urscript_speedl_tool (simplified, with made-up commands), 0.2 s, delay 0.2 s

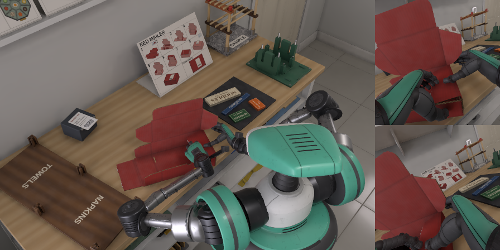R 83 1234 1150, -93 36 10, 3 -19 98, 92, tips 13 -7 123, 21 95 127, 4 105 125, -12 106 122, -27 103 103. L 64 1260 1058, 21 88 43, 54 27 -80, 68, tips 15 -5 124, 21 -87 125, 4 -89 125, -12 -85 121, -27 -86 109. Base. Camera 1330, 0 71 70, 100 0 0

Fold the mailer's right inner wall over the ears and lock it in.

right: speedl(in_tool([0.014, 0.010, -0.015, 0.26, -0.23, 0.16]), a=5)
right: rq_move(24)
right: set_thumb([0.011, -0.005, 0.000])
right: set_index([-0.004, 0.017, -0.003])
right: set_middle([0.000, 0.006, 0.000])
right: set_ring([0.000, 0.005, 0.000])
right: set_little([-0.002, 0.000, 0.006])
left: speedl(in_tool([-0.001, 0.004, 0.002, -0.01, 0.00, 0.00]), a=5)
left: rq_move(130)
left: set_thumb([0.002, 0.011, 0.000])
left: set_index([0.000, 0.009, 0.000])
left: set_middle([0.000, 0.006, 0.000])
left: set_ring([0.000, 0.013, 0.000])
left: set_little([0.000, 0.009, 0.000])
set_base([0.000, 0.000, 0.00])
